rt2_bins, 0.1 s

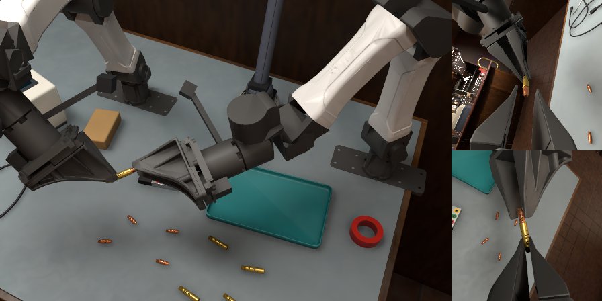R 423 -104 210, 6 62 -78, 69 54 48, 8. L 392 -67 210, 69 -71 -18, -34 -9 -94, 26. Camera 740 208 736, -61 -24 -75, -38 93 1

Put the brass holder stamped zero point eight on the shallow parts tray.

0 128 128 128 128 128 128 255 129 128 129 123 132 129 165
